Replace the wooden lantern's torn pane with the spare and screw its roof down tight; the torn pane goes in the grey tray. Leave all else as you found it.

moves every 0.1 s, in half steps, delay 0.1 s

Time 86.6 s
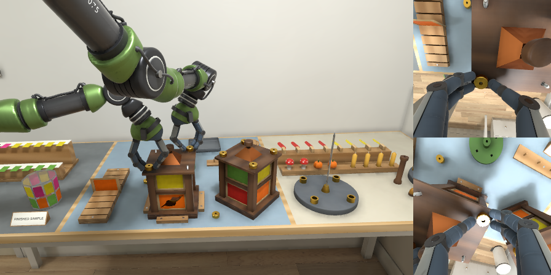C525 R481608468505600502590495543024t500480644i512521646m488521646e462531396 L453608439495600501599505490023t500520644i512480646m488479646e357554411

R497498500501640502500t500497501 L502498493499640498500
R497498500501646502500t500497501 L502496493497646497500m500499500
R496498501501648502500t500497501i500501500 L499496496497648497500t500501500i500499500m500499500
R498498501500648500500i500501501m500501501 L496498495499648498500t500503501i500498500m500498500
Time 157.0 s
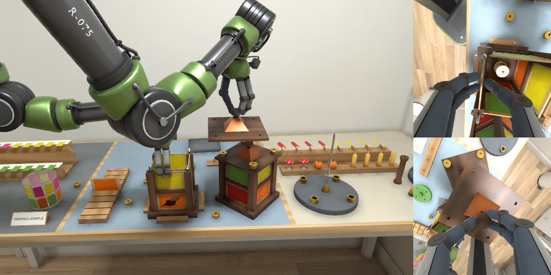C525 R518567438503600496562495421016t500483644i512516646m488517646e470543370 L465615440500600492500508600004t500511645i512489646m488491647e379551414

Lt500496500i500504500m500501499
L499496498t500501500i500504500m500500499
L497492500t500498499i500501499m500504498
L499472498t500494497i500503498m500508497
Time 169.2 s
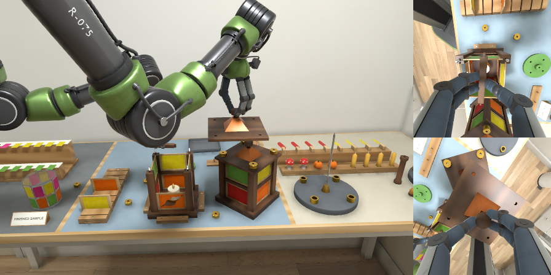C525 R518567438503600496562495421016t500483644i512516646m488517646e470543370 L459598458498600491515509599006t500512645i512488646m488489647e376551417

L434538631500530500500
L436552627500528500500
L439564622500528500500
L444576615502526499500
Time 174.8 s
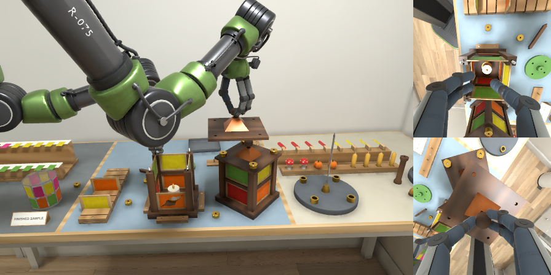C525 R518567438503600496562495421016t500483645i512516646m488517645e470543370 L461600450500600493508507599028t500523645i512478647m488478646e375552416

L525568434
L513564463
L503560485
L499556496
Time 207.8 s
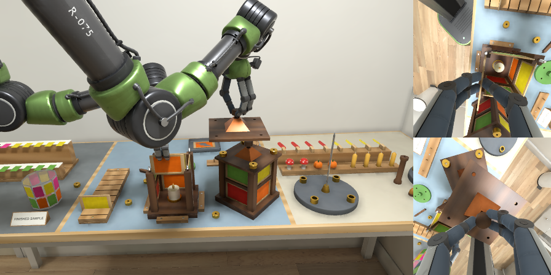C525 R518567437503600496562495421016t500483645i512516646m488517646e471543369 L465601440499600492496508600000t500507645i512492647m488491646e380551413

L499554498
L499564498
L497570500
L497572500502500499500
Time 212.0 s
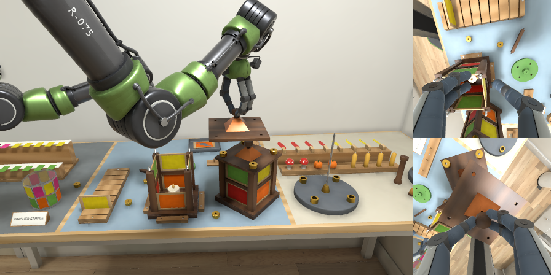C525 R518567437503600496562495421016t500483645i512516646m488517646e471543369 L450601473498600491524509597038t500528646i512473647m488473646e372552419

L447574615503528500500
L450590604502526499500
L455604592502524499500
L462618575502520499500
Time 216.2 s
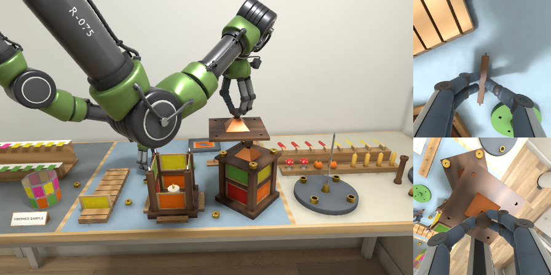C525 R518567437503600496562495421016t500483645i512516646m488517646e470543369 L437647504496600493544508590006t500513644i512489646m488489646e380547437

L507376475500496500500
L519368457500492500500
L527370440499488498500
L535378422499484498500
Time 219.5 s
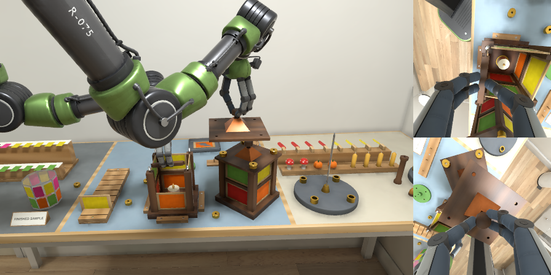C525 R518567437503600496562495421016t500483645i512516646m488517646e471543369 L467607439505599487500513599006t500513644i512489646m488489646e379551414

L497514500
L499514498
L499514498
L499514498
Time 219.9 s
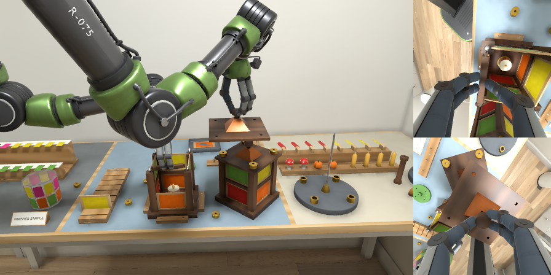C525 R518567437503600496562495421016t500483645i512516646m488517646e471543369 L467609439505599485500515599006t500513644i512489646m488489646e379551414

L497510500
L494506500
L494504500500500503500
L496504498500500506500
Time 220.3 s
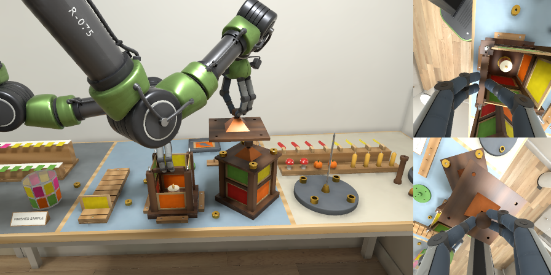C525 R518567437503600496562495421016t500483645i512516646m488517646e471543369 L467611439505599485500515599006t500513644i512489646m488489646e379551414

L499506498499500508500
L499508498499500508500
L500510500
L500510500
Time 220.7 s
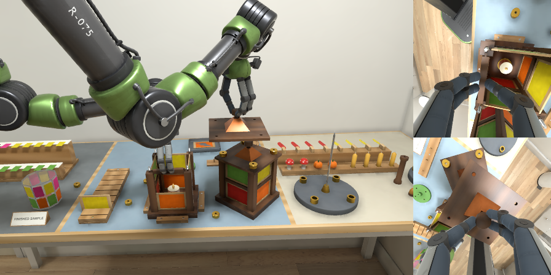C525 R518567437503600496562495421016t500483645i512516646m488517646e471543369 L467612439502599484499516599006t500513644i512489646m488489646e381550414

L499508498
hold
hold
L497500500
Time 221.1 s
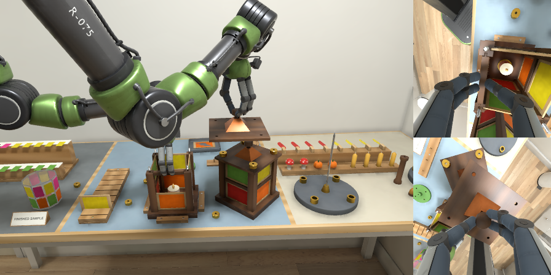C525 R518567437503600496562495421016t500483645i512516646m488517646e471543369 L467614439500599484499516599006t500513644i512489646m488489646e382550414

Lt500485494i500514494
hold
hold
L497510500
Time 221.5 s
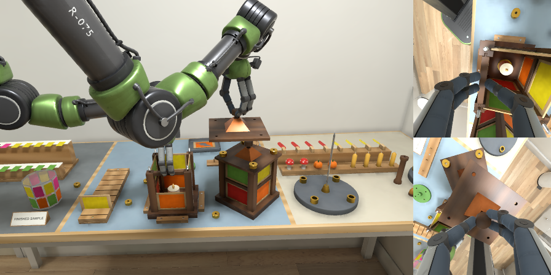C525 R518567437503600496562495421016t500483645i512516646m488517646e471543369 L467614439500599484499516599006t500513644i512489646m488489646e382550414

L497528500
L499548498
L499564498
L499566498
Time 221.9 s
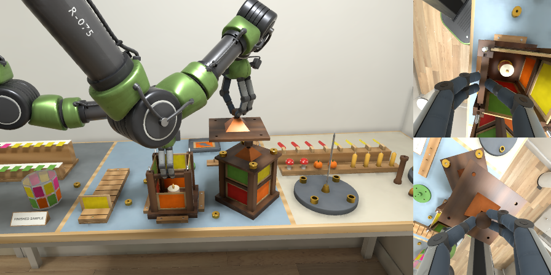C525 R518567437503600496562495421016t500483645i512516646m488517646e471543369 L467617439500599484499516599006t500513644i512489646m488489646e383550415

L497562500
L497552500
L497540500
L497524500
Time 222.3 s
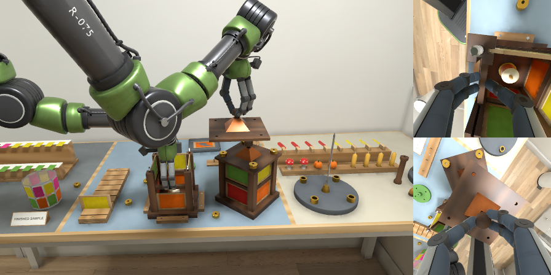C525 R518567437503600496562495421016t500483645i512516646m488517646e471543369 L468628439500599484499516599006t500513644i512489646m488489646e385549415

L497512500
hold
hold
hold
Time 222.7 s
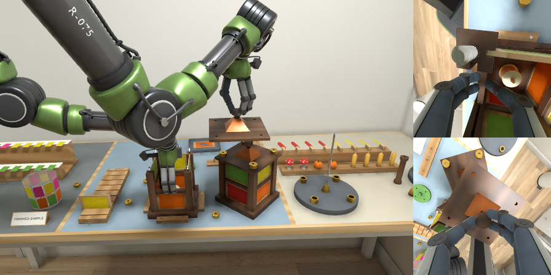C525 R518567437503600496562495421016t500483645i512516646m488517646e471543369 L467631440500599484499516599007t500513644i512489646m488489646e385549415

Lt500489496i500510496m500509497
L497498500500498500500t500497499i500503499m500503499
Lt500501500i500499500m500499500
Lt500502500i500498500m500498500
L499498498t500503500i500497500m500497500
L499494498t500504500i500495500m500495500
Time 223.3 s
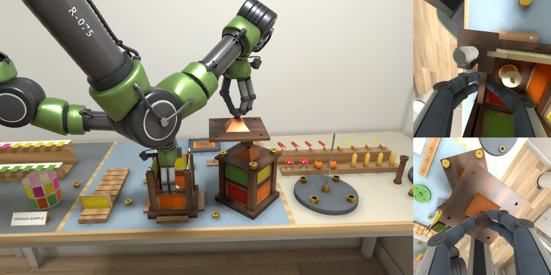C525 R518567437503600496562495421016t500483645i512516646m488517646e471543369 L467631440500599484498516599011t500515645i512487646m488487646e385549415

L499476498t500508500i500492500m500492500
L497454500t500506500i500493500
L496434498
L496420498t500501500
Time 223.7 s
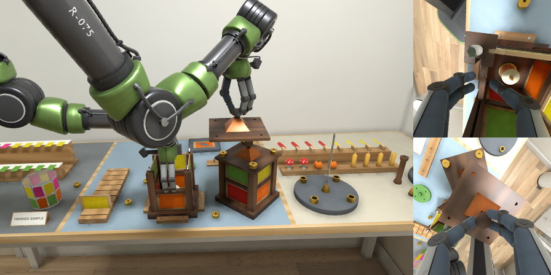C525 R518567437503600496562495421016t500483645i512516646m488517646e471543369 L468627440501599484498516599025t500522645i512480646m488480646e385549415

L496414498t500501500
L499410498t500501500i500499500
L497410500t500500501
L492412499
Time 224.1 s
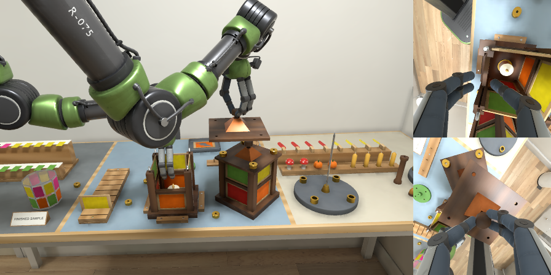C525 R518567437503600496562495421016t500483645i512516646m488517646e471543369 L467613439501599485498515599028t500523645i512478646m488479646e382550414

L469428501
L440450501501500502500
L406478505503500500500
L379500507506500500500
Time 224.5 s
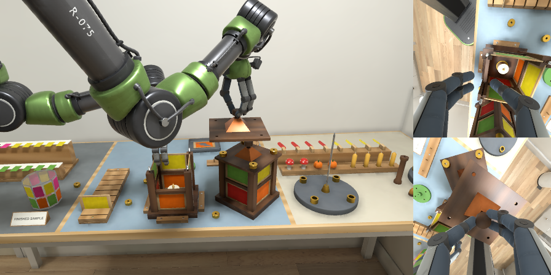C525 R518567437503600496562495421016t500483645i512516646m488517646e471543369 L463603440501599485498515599027t500523646i512478646m488479646e379551414

L362520509
L356530508506502500500
L356540508
L359546509506502500500
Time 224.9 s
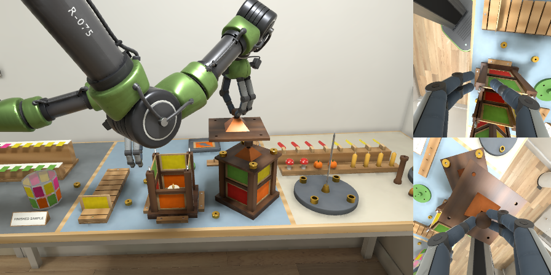C525 R518567437503600496562495421016t500483645i512516646m488517646e471543369 L442606441501599488499512599027t500523646i512478646m488479646e360554411

L362552509
L363556507506500500500
L366562505506500500500
L372568505506500500500
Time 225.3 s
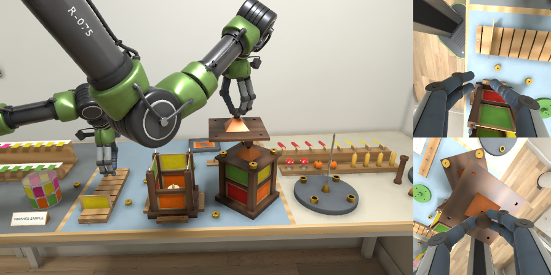C525 R518567437503600496562495421016t500483645i512516646m488517646e471543369 L420614443500599490499510599027t500523646i512478646m488479646e340553405

L389574504
L410578504504500502500
L443570502
L469558501
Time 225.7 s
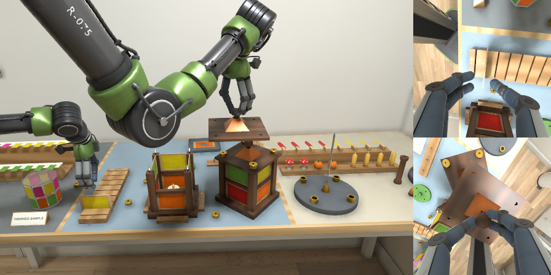C525 R518567437503600496562495421016t500483645i512516646m488517646e471543369 L403626444500600492499508600027t500523646i512478646m488479646e327549397

L487538498
hold
hold
hold
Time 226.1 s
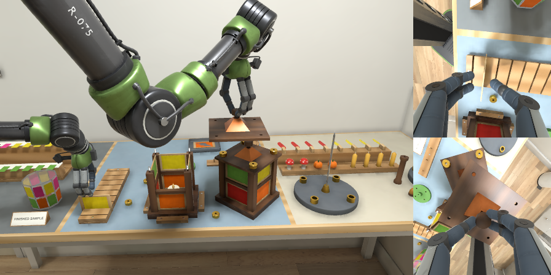C525 R518567437503600496562495421016t500483645i512516646m488517646e471543369 L401632444500600493499507600027t500523646i512478646m488479646e326549396

hold
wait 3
L502500499
hold
hold
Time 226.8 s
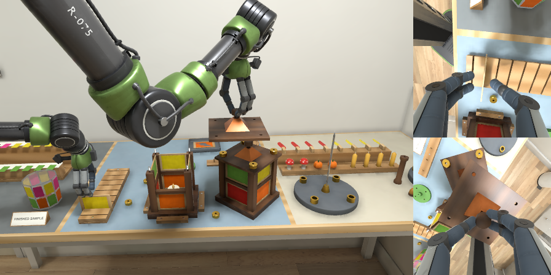C525 R518567437503600496562495421016t500483645i512516646m488517646e471543369 L401632444500600493499507600027t500523646i512478646m488479646e326549397

hold
L497508500500502500500t500495500i500504500m500503500
L497518503m500504500
L497526503t500495500i500504501
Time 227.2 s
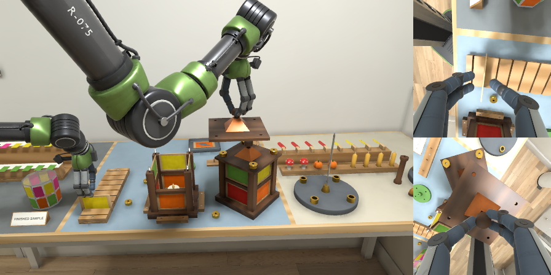C525 R518567437503600496562495421016t500483645i512516646m488517646e471543369 L401633444499600493499507600023t500520646i512480646m488480646e326549397

L498528501t500494500i500504500m500504500
L499524498t500495500i500505500m500504500
L500518500t500494500i500506500m500504501
Lt500494500i500505500m500504500
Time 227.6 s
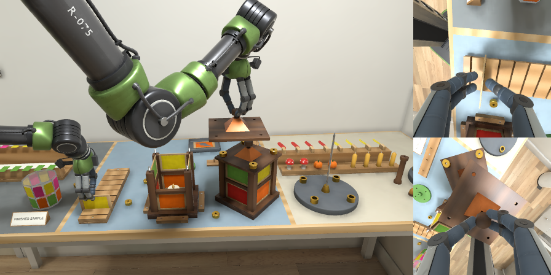C525 R518567437503600496562495421016t500483645i512516646m488517646e471543369 L401637444499600492500508600012t500514646i512485647m488484646e328549397

Lt500494500i500505500m500505500
Lt500494500i500506500m500505500
Li500505500m500505500
Lt500499500i500501500m500505500
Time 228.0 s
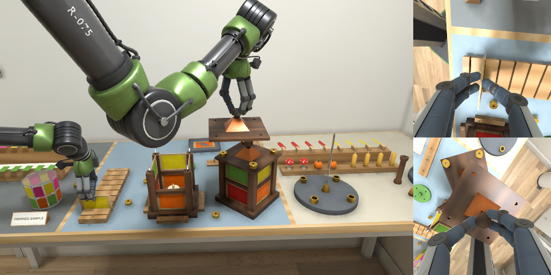C525 R518567437503600496562495421016t500483645i512516646m488517646e471543369 L401638445499600493500507600001t500508646i512490647m488489647e328549397

Lt500496498i500503498m500502499
L499496498t500492496i500506497m500504498
L499490498t500488494i500509496m500507496
L499472498t500488494i500510496m500508496
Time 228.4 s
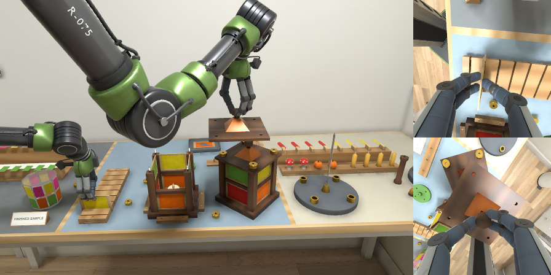C525 R518567437503600496562495421016t500483645i512516646m488517646e471543369 L401637445499600493500507600000t500506645i512491647m488491647e328549397

L499452498t500489495
L500426497
L505408496
L517388496499500498500
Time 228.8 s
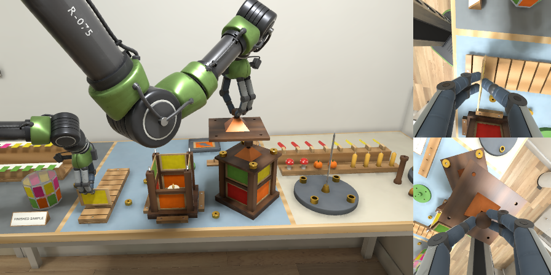C525 R518567437503600496562495421016t500483645i512516646m488517646e471543369 L401630445500600493500507600000t500506645i512491647m488491646e326549396

L533374495
L554370495500500497500
L574376494
L593388491
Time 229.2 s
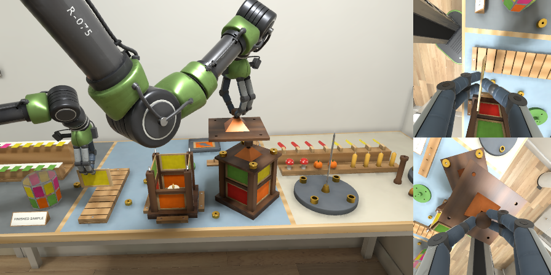C525 R518567437503600496562495421016t500483645i512516646m488517646e471543369 L407611444501600493500507600000t500506645i512491647m488491646e326549397

L607398489499500498500
L619412487500500497500
L627422488499502496500
L634436487
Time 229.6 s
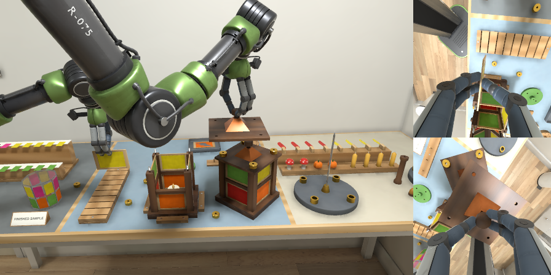C525 R518567437503600496562495421016t500483645i512516646m488517646e471543369 L424595443502600493500507600000t500506645i512491647m488491646e339553405

L639446486499500496500
L641460486
L641474486499500496500
L630494488
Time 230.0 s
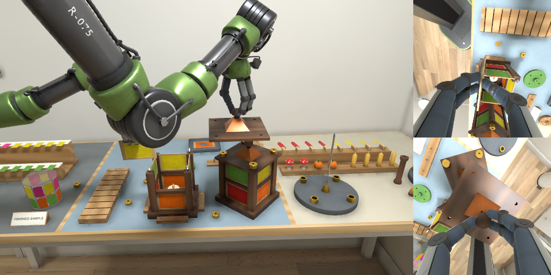C525 R518567437503600496562495421016t500483645i512516646m488517646e471543369 L449587441504600493501507600000t500506645i512491647m488491646e365554411

L610514489
L573528492500500497500
L539534496
L513528497
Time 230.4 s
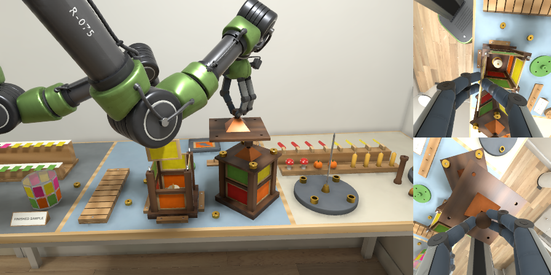C525 R518567437503600496562495421016t500483645i512516646m488517646e471543369 L463589439504600492501508600000t500506645i512491647m488491646e376552413

hold
L499506498500500497500
hold
hold
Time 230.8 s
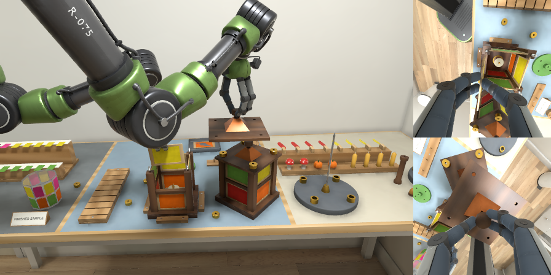C525 R518567437503600496562495421016t500483645i512516646m488517646e471543369 L464592439505600492501508600000t500506645i512491647m488491646e377551413

hold
L497500500
L497506503498498501500
L497510503496498501500
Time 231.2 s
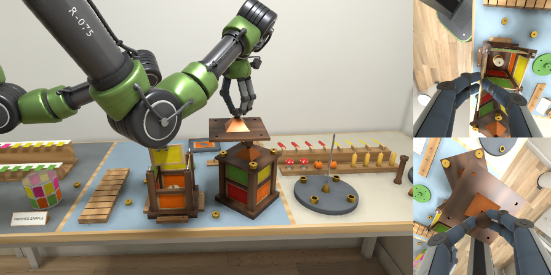C525 R518567437503600496562495421016t500483645i512516646m488517646e471543369 L465592439505600492501508600000t500506645i512491647m488491646e377552413

L497512503494498502500
L497514503494498502500
L497514503
L498514501
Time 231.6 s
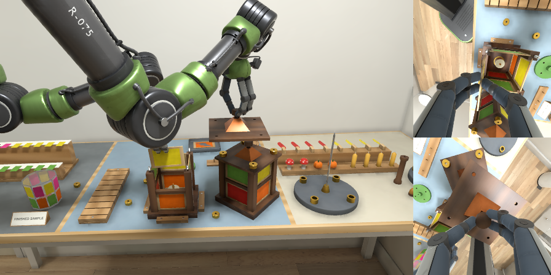C525 R518567437503600496562495421016t500483645i512516646m488517646e471543369 L464595440504599490500510599000t500506645i512491647m488491646e378551413

L497514500
L497514500
L497514500
L496510501
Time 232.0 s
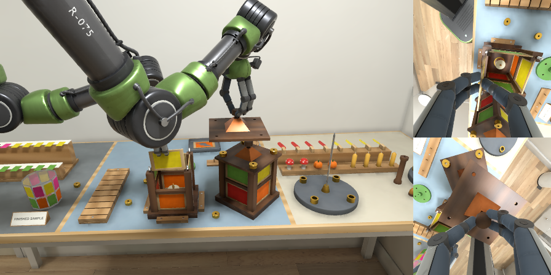C525 R518567437503600496562495421016t500483645i512516646m488517646e471543369 L464597440504599489499511599000t500506645i512491647m488491646e378551413

L494506500
L494504500500500503500
L499504498500500506500
L502504499499500508500
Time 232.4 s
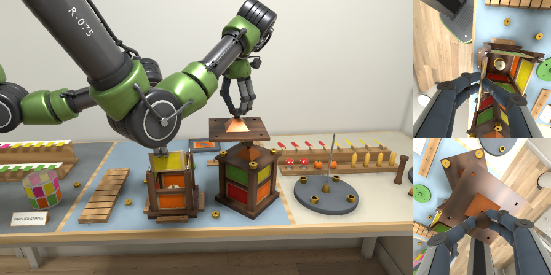C525 R518567437503600496562495421016t500483645i512516646m488517646e471543369 L464598440503599489499511599000t500506645i512491647m488491646e377551413

L504506499499500508500
L503508500
L502510499
L500508500501500502500
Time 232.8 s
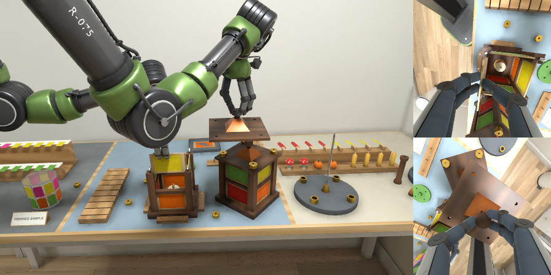C525 R518567437503600496562495421016t500483645i512516646m488517646e471543369 L465600440499599489499511599000t500506645i512491647m488491646e380551414

hold
hold
hold
L499516498
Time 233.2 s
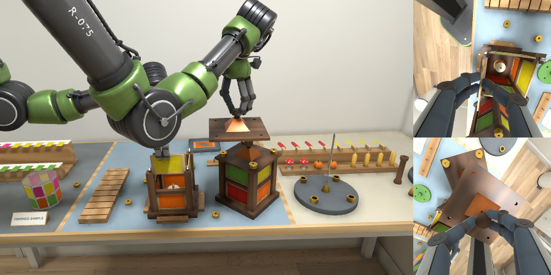C525 R518567437503600496562495421016t500483645i512516646m488517646e471543369 L465601440499599489499511599000t500506645i512491647m488491646e381550414

L499534498
L496550498
L496558498
L496554498500500497500
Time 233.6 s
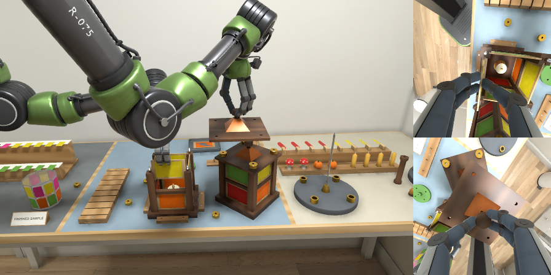C525 R518567437503600496562495421016t500483645i512516646m488517646e471543369 L465606440498599489499511599000t500506645i512491647m488491646e381550414

L497548500
L497536500
L497526500
L497516500
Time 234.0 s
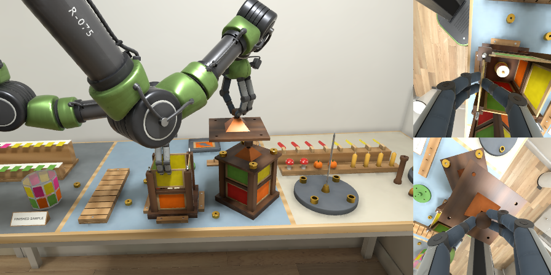C525 R518567437503600496562495421016t500483645i512516646m488517646e471543369 L465614440499599489499511599000t500506645i512491647m488491646e380551414

hold
hold
hold
hold
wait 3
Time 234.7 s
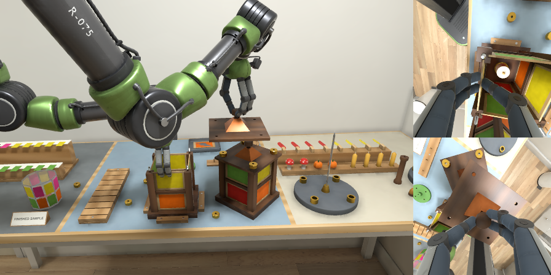C525 R518567437503600496562495421016t500483645i512516646m488517646e471543369 L465615440499599489499511599000t500506645i512491647m488491646e380551414

hold
L497498500500498500500t500495498i500505498m500504498
Lt500499500i500501500m500501500
L497496500t500502500i500498500m500499500
Lt500503500i500497500m500497500
Lt500504500i500496500m500496500
L497494500t500509500i500493500m500492500
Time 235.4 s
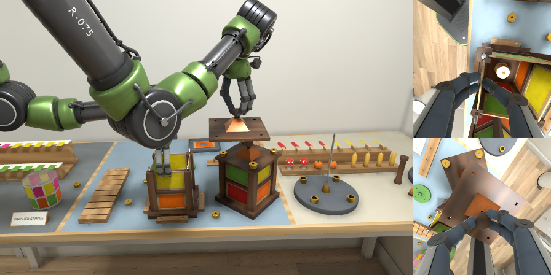C525 R518567437503600496562495421016t500483645i512516646m488517646e471543369 L465615440499599489498511599002t500508646i512489647m488489647e380551414

L496474498t500517500i500485500m500485500
L497452500t500521500i500481500m500480500
L500428500500498497500i500486500m500487500
L508416503499492493500
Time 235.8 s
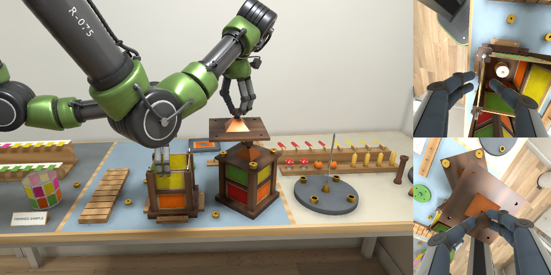C525 R518567437503600496562495421016t500483645i512516646m488517646e471543369 L465612440499599489498511599032t500524646i512476647m488475647e380551414

L525420510494474481500
L544434520487452466500
L560454533481428450500
L569470543476412442500
